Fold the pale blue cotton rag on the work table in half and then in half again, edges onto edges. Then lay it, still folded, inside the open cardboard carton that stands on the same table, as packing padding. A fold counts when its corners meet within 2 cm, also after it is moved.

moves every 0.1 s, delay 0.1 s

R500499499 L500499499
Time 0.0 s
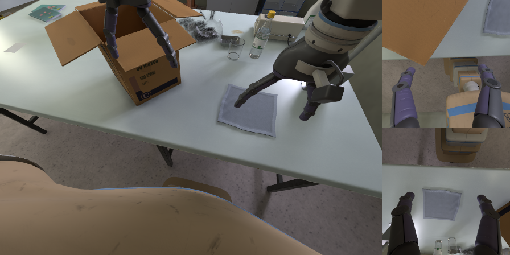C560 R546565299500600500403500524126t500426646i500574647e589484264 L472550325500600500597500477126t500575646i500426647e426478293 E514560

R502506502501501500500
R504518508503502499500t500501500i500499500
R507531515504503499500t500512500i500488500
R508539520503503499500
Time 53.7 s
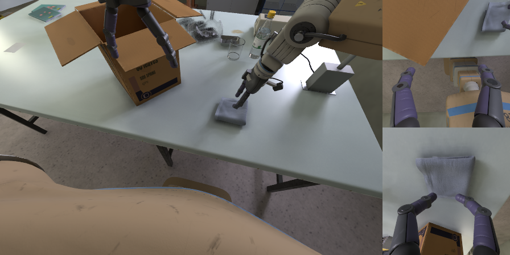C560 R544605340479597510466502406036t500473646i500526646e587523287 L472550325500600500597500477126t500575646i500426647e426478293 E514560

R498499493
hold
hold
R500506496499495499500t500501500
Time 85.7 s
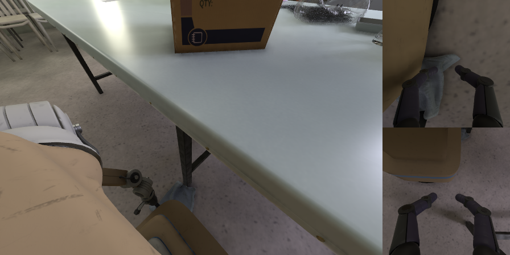C550 R577622172464587535570500572037t500473646i500527647e589509127 L448716289499599489411504545035t500526646i500475647e412603288 E545550

L502504499501498501500
L502505499
L501505498501498500500
L502505498501498501500
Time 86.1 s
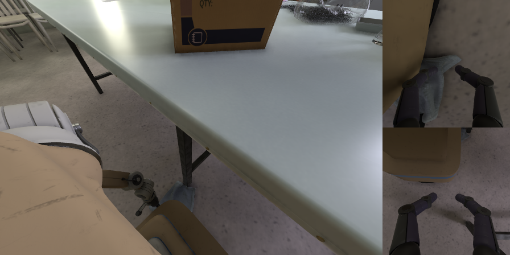C550 R577622172464587535570500572037t500473646i500527647e589509127 L449718289498599490410503543035t500526646i500475647e414604287 E545550

L501505498
L502505499500499501500
L501505499501499501500
L502505499501499501500
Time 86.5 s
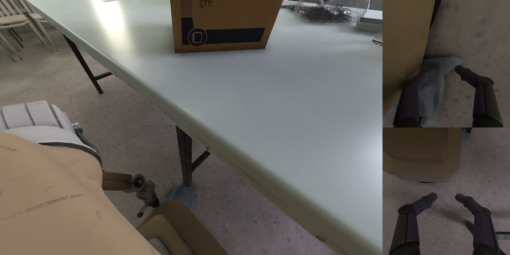C550 R577622172464587535570500572037t500473646i500527647e589509127 L449720288497599490409501541035t500526646i500475647e417605286 E545550

L501505499e506503494
L501505499500499500500
L500505499
L500505500
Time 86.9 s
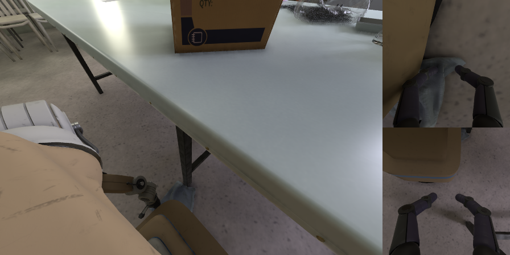C550 R577622172464587535570500572037t500473646i500527647e589509127 L449723288496599491408500540035t500526646i500475647e419607285 E545550

L500505500
L500505500
L500505500
L500499500i500499500
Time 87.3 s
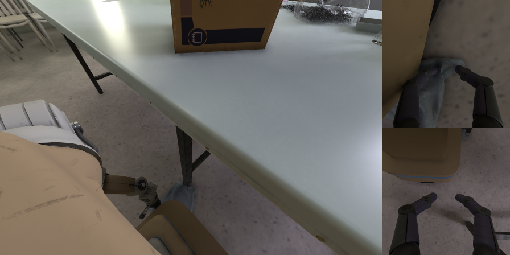C550 R577622172464587535570500572037t500473646i500527647e589509127 L449725288496599491408500540034t500526646i500475646e422607285 E545550

hold
hold
hold
L500499500
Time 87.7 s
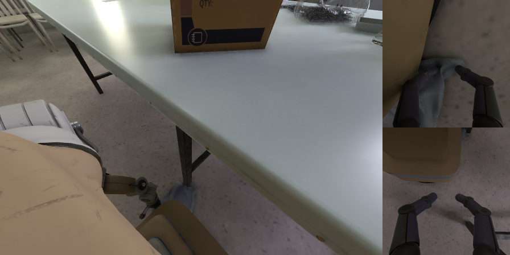C550 R577622172464587535570500572037t500473646i500527647e589509127 L449725288496599491408500540035t500526646i500474647e421607285 E545550

Li500498501
hold
L500501500
L500503500t500496500i500503500
Lt500495499i500506499
Lt500490497i500513496
L499502500t500486495i500520493
